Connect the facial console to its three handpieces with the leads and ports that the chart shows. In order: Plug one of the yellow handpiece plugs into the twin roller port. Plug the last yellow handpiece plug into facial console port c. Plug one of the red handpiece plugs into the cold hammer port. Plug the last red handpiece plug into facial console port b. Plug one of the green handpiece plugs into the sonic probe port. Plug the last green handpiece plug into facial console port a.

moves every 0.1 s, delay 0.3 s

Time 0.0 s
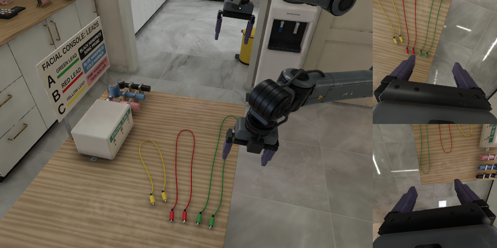C543 R540614482489599491401490513094e632584499 L538645371491599512598511486094e627598393

hold
L501501499500501500500
L505505495498505499500
L513511489495511498500
L522517482492518498500
L531523476490525496500
L538528471489532493500
L545530467489539491500
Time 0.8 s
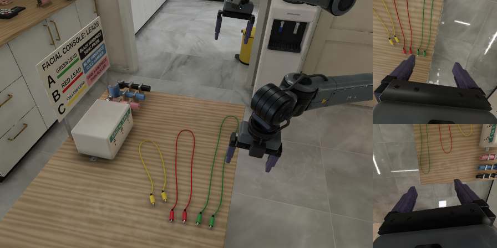C543 R540614482489599491401490513094e632584499 L542649367494600508596508473094e629599391

L552530466490544489500
L557529465492546486500
L561527465493548483500
L563524467496549481500
L564520470499548480500
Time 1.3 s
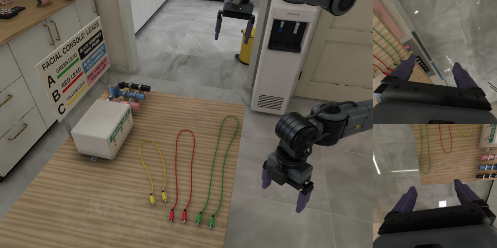C543 R540614482489599491401490513094e632584499 L566664350509599486553484417094e647601379

L562516474501545479500
L559513477502541479500
L553509481504536480500
L546506485504529483500
L536503489504522487500
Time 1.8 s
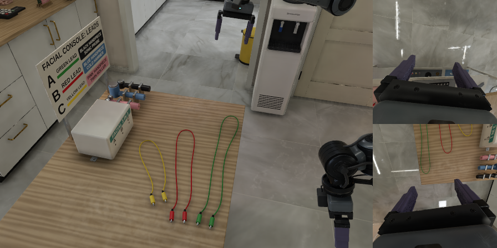C543 R540614482489599491401490513094e632583499 L601676333523591467459478411094e670595363

L525502492503515490500
L513501496502508494500
hold
hold
hold
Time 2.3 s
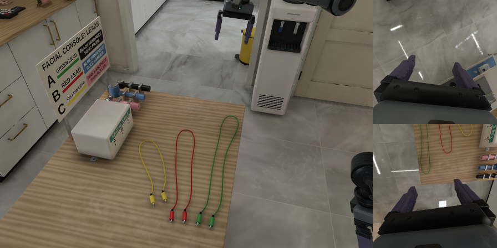C543 R540614482489599491401490513094e632584499 L622679326530587460421499438094e682588354

B503500499
B510501495
B520502490
B530503486
B539504482
B546504479
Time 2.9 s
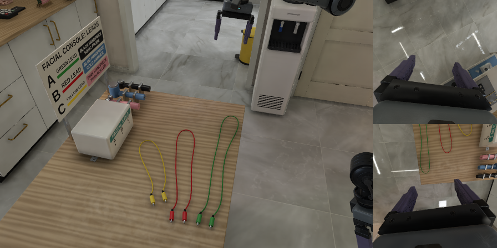C543 R540615482489599491401490513094e631584500 L621679327531587460421500439094e680588355

B552504476
B557504473
B562505470
B565505469
B567505469
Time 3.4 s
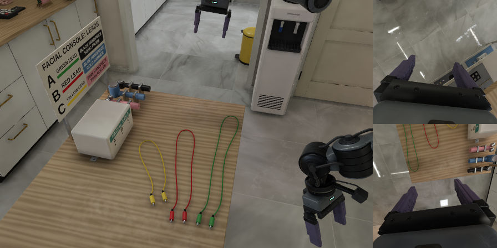C543 R520614497488599492403490520094e613584508 L589679336527587458416500445094e651588359

B567505469
B565505469
B563505470
B559504472
B554504474
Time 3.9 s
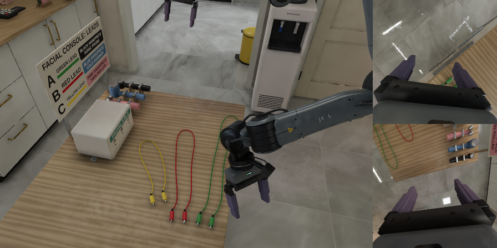C543 R491614524487599493406490532094e585584523 L540679355522587455410500456094e605588371

B548504477
B541504480
B533503484
B524502489
B515501493
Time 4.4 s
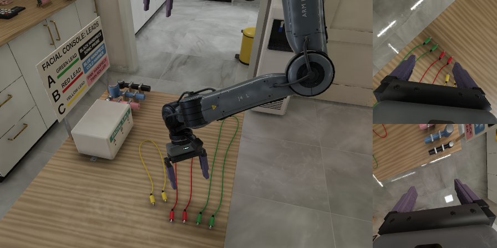C543 R469614550487599495410490542094e562584539 L500679377518587453406500465094e566588386

hold
hold
hold
hold
hold
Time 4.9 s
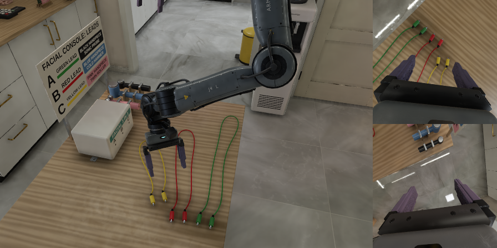C543 R461614560486599495411490545094e554584546 L485678387516587453405500469094e552588392

hold
L493502501500500500460
L485506503501500500460
L476510505502500501460
L471515505503500501500
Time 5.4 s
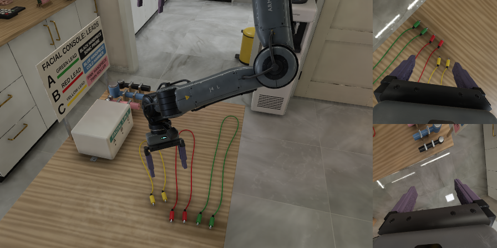C543 R462614559487599495411490545094e554584545 L486679386516587453405500469094e552588392

L469519503503500501460
L472521501502500501466
L483520499
L494516497
L499509497
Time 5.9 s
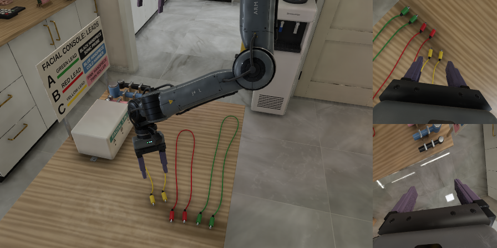C543 R461614560487599495411490545094e554584546 L473686388515588456405501469054e539591396

hold
hold
hold
hold
hold
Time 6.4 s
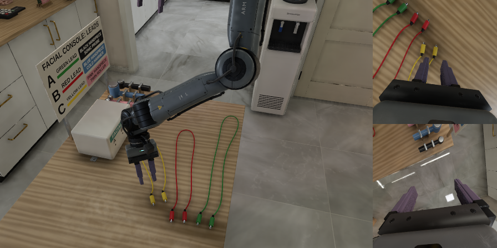C543 R461614560487599495411490545094e554584545 L468692387515589456405500469032e531592397

hold
hold
L501500500
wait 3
L501505497
L502510493500501500500
L503515489
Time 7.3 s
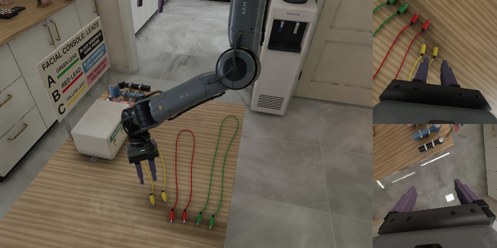C543 R461614560487599495411490545094e554584545 L468692387514589456405500469032e531592396

L504519485500501501500
L505521486
L504521489
L502517493
L501511495
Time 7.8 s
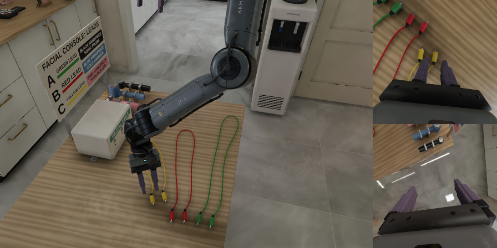C543 R461614560487599495411490545094e554584545 L470700381513589456404500470032e529591396

L501506498
hold
L501503499
hold
L501503499500500500468
hold
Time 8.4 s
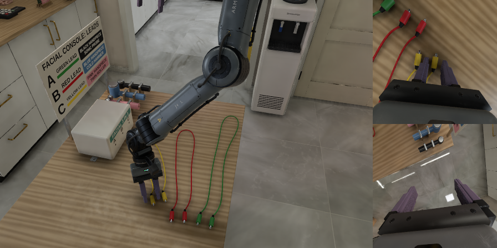C543 R461614560487599495411490545094e554583545 L471706379513589456404500470033e524591397

hold
hold
hold
hold
L502501500500501500500
L501494501500502500500
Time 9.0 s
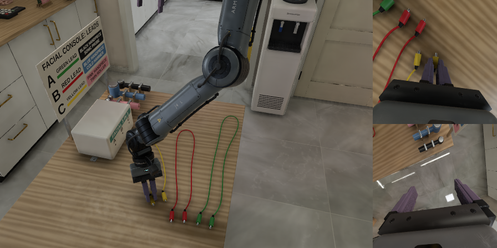C543 R461614560487599495411490545094e554584545 L471706379513589457404500470013e524591397

L501484503500503500500
L499471508500504500500
L499463515500506500500
L500467523500509500500
L501476527499511499500
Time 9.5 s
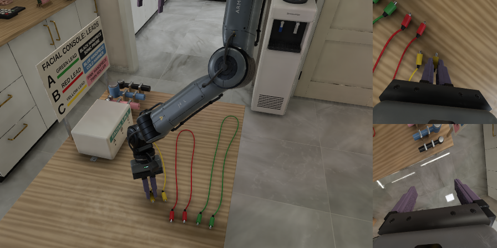C543 R461614560487599495411490545094e554584545 L471701380511589456403500474013e527590395

L500486524499514499500
L498493518500518500500
L499497517501519500500
L500499522501519500500
L501500528500519500500
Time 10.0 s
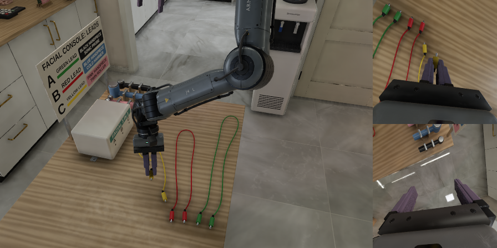C543 R461614560487599495411490545094e554584545 L471688392502589454400500496013e536587389

L501500532500519500500
L501500533500519500500
L502500533500518500500
L502500533501518500500
L501500534501519500500
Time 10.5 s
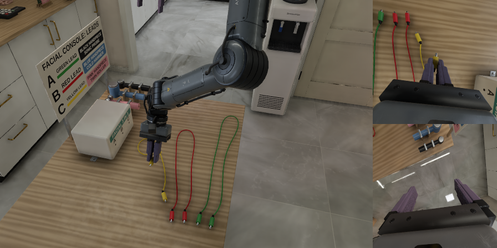C543 R461614560487599495411490545094e554584545 L471687406485589457405500533013e528581381

L501500533500519500500
L502501533500519500500
L502501534500519499500
L502500534500519499500
L502500533501518500500
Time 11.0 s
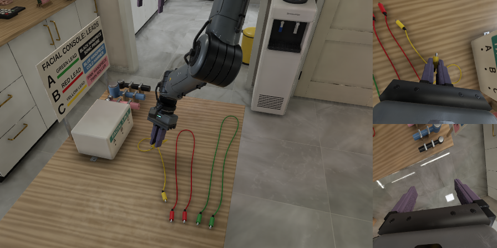C543 R461614560487599495411490545094e554584545 L472687425470589465423500564013e515578382

L502500533501518500500
L503500534500519500500
L503500535500519500500
L503500534500519500500
L503501534500519500500
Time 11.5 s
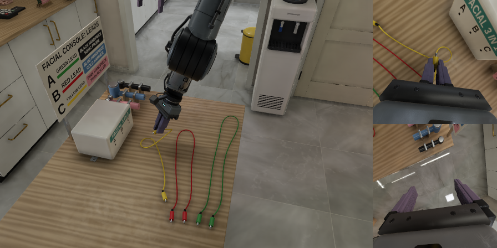C543 R461614559487599495411490545094e554584545 L473687444460589478451500587013e502578388

L503501533501519500500
L502500531501518500500
L501500526500518500500e492501511
L501501522500519500500
L501502518500519500500
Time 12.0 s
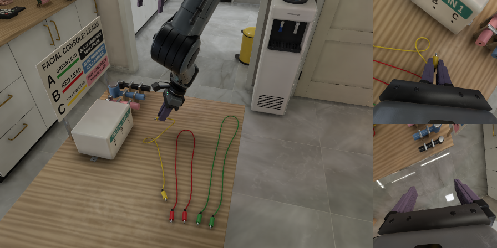C543 R461614560487599495411490545094e554584545 L475688462455589494486500599013e493579397

L498503518500517500500
L493510526501513499500
L487516533500509499500
L486516526500506500500
L488512513500504500500
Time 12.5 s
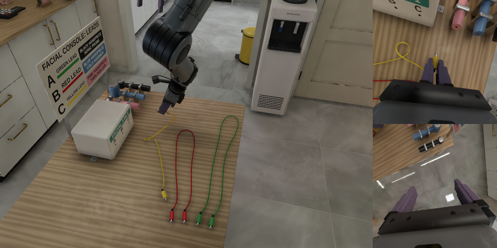C543 R461614559487599495411490545094e554584545 L474689474455589509520500598013e488578403

L493507502
L497502501
hold
hold
L493500503
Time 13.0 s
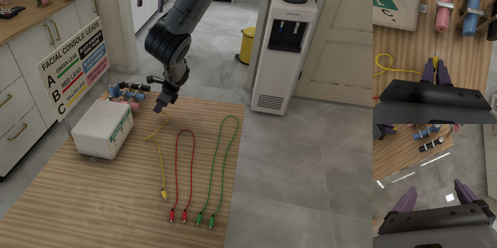C543 R461614560487599495411490545094e554584545 L469696483456589513528500596013e488583412

L486500505
L483499507500499500500
L483499505
L484500505500499500500
L484500505
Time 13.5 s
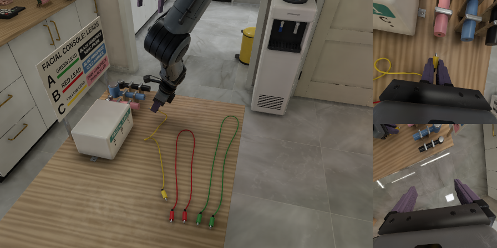C543 R461614560487599495411490545094e554584545 L465696485456589513528500596013e488583414

L487500505
L489499503
L492499502
L492500502
L493500502
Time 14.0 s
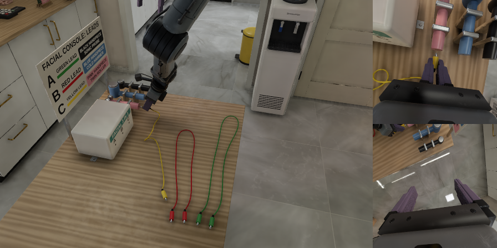C543 R461614560487599495411490545094e554584545 L457696488456589512526500596013e486583417

L492499502
L490499503
L488499503501499501500
L487498504
L487498504
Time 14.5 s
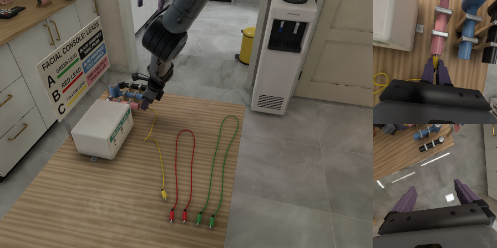C543 R462615559487599495411490545094e554584545 L454695488457589512527500596013e486583418

L489498503
hold
hold
L492498502
L496499501
L500499500
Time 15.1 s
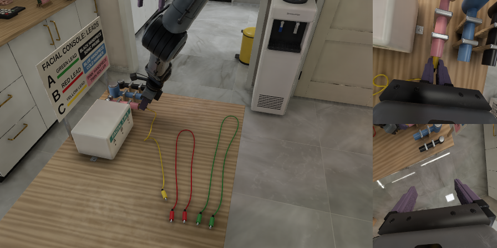C543 R462615559487599495411490545094e554584545 L452696489458590512526500596013e485583419

L503500499
hold
hold
L503500499499500500519
hold
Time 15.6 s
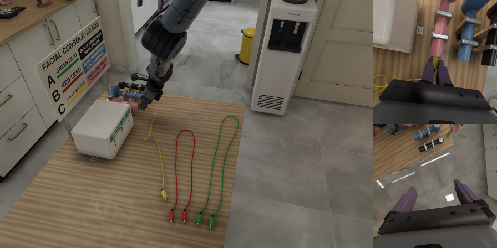C543 R461614560487599495411490545094e554584546 L452696489456589512526499597013e486583418

hold
hold
hold
L501500500
L501498500
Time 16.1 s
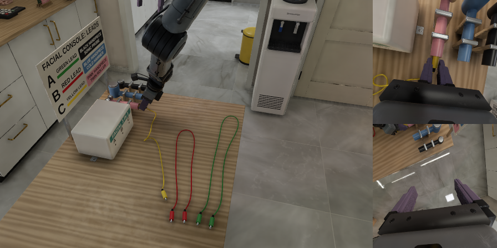C543 R461614560486599495411490545094e554584545 L453696489456589512526500597017e486583418

L504492499500499500500
L508484497500498500500
L514474492500497500500
L518467487500495500500
L517470478500493500500
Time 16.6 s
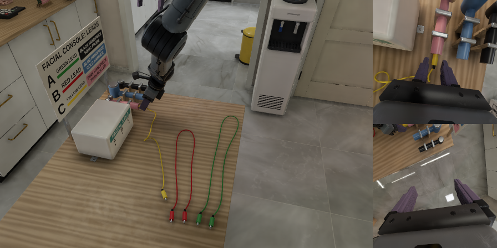C543 R461614560487599495411490545094e554584545 L455693488456589511525500597032e486582417

L515477471500491500500
L510487474500487500500
L505495481500483500500
L503499483500481500500
L504500479500481500500
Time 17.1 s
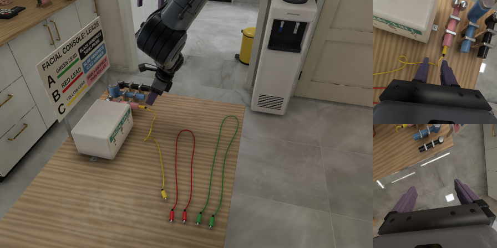C543 R461614559487599495411490545094e554584545 L463678477455589505512500599032e485576403

L504502474500481500500
L503503471500481500500
L504504469500482500500
L504504468499482500500
L504504469499481500500
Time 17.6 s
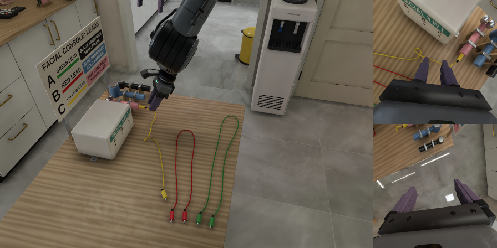C543 R461614560487599495411490545094e554584545 L465678465456589489476499597032e492578397

L504504469500481500500
L505504469500481500500
L505504469500481500500
L505504470500481500500
L504504469500482500500
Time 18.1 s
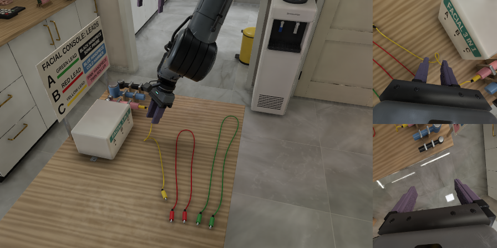C543 R461614560487599495411490545094e554584545 L468680447463589474443500582032e502579390

L505504470500482500500
L505504470499482500500
L505504470499481500500
L505504470500481500500
L506504470500481500500
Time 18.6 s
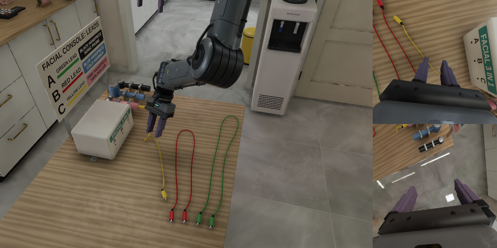C543 R461614560487599495411490545094e554584545 L470682430474589463417500556032e516581385

L505503470500482500500
L505503472500482500500
L505504474499481500500
L505504479499481500500
L504503483500482500500
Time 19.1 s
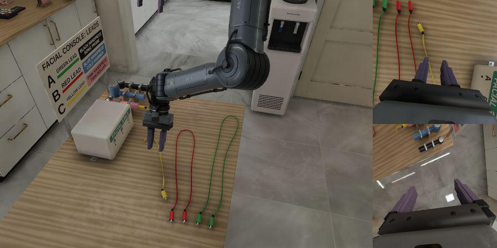C543 R461614560487599495411490545094e554584545 L473684414490589456403500523032e531584385

L504503486500482501500
L504504486499482500500
L504510477499486500500
L506516468500491500500e504501503
L506517472500493500500
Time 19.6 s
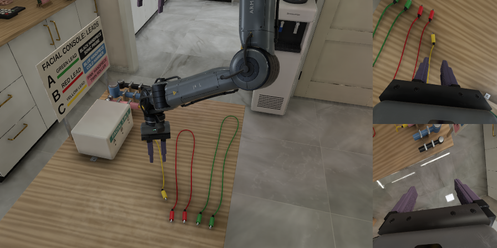C543 R461614560487599495411490545094e554584545 L476687403506589455401500487032e540589392

L504515485500494500500
L500508494500497501500
L500502498
hold
L500500501500500500500
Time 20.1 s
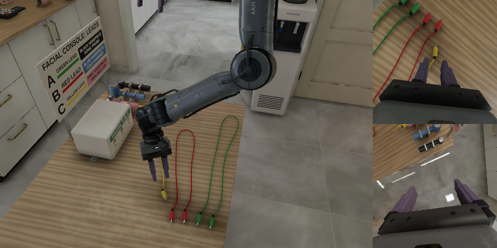C543 R461614560487599495411490545094e554583545 L478694391514589457404500471032e541591396

hold
hold
L501504496500499500500
L502508493500497500500
L503511490500496500500
L504514488500496500500
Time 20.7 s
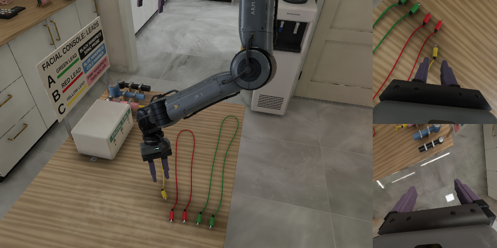C543 R461614560487599495411490545094e554583545 L478695391513589457404500471032e540591396

L504517488500497500500
L503517490500498500500
L502514493
L501510497
L500505499
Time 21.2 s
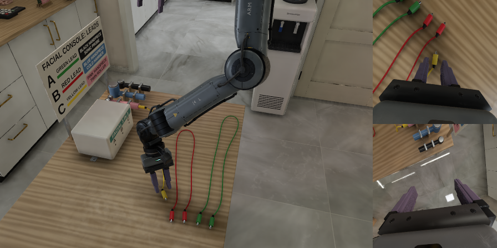C543 R461614559487599495411490545094e554583545 L480702385516589458406500465032e537592398

L500501500
hold
hold
L500500500500500500468
hold
L500500500
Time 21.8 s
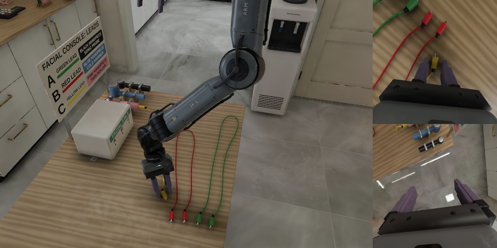C543 R461614560487599495411490545094e554583545 L481706383516589458407500464032e534593399

hold
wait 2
L500499500
L500492501500501500500
L499483503500503500500
L498473507500505500500
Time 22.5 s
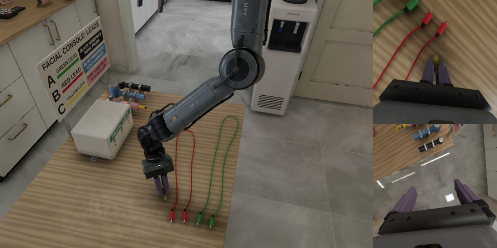C543 R461614560487599495411490545094e554583545 L481706383516589458407500464013e534593399

L496466513500506500500
L495469520500508500500
L495476524500511500500
L495486519500514499500
L495493512500517499500
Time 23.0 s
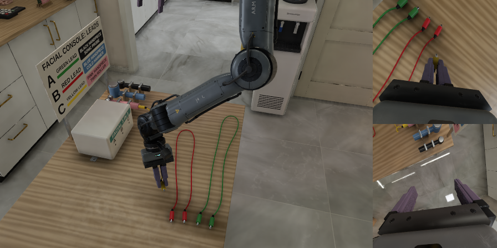C543 R461614559487599495411490545094e554583545 L480695387513589457404500471013e541590394

L495496510500518500500
L497498512500518500500
L497499514500518500500
L495499516500518500500
L494499518500518500500
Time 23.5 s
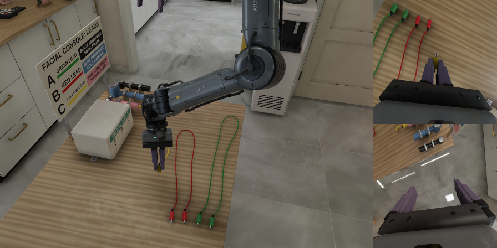C543 R461614560487599495411490545094e554583545 L477687396501589454400500499013e541586387

L494499521501518500500
L495500522501518500500
L495501522500518500500
L495501522500517500500
L495500522501518500500
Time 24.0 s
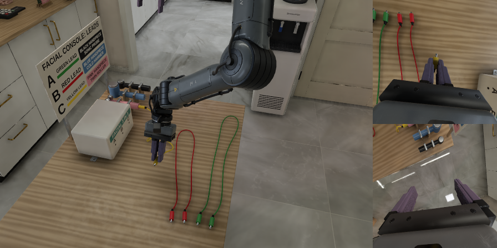C543 R461614560487599495411490545094e554583545 L474686406485589457406500533013e531580380

L496500522500518500500
L495500522500518500500
L495500523501518500500
L496500522500518500500
L496501522500518500500
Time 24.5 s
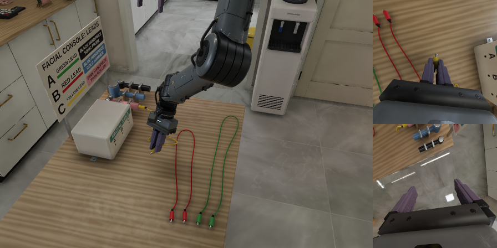C543 R461614559487599495411490545094e554583545 L472687418471589464423500563013e517576379

L496501523500518500500
L496500523500518500500
L496500523501518500500
L496500522501518500500
L496500520500518500500e493501505
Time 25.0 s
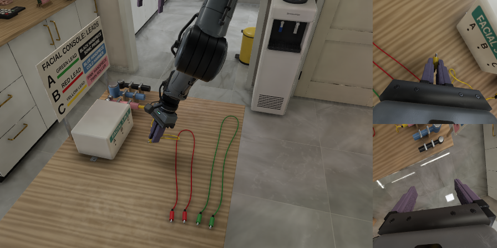C543 R461614560487599495411490545094e554583545 L470687429461589475446500584013e506574382

L496501518500518500500e494500504
L497502516500518500500
L496501514500518500500
L497501513500518500500
L497502513500517500500
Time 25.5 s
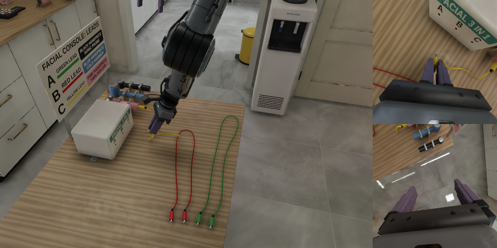C543 R461614560487599495411490545094e554583545 L467687442455589492482500598013e500573385

L495504516501516500500
L488510523501512499500
L481515527500508500500
L482515522500505500500
L487512510500504500500
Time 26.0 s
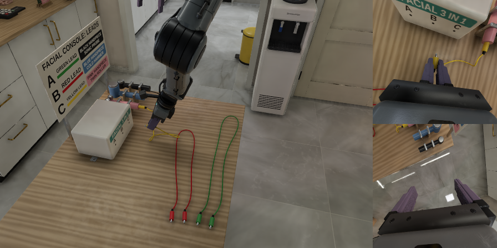C543 R461614560487599495411490545094e554583545 L465689450455589507516500599013e496572387

L493507502
hold
L500500500
hold
hold
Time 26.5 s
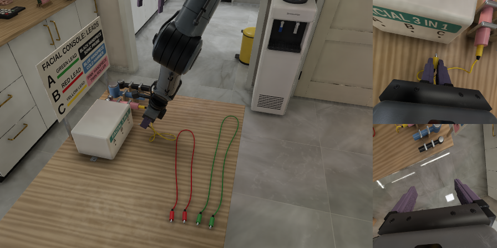C543 R461614559487599495411490545094e554583545 L457695459456589512525500597013e494578395

hold
L493500502
L487500503
L484499504
L485499504
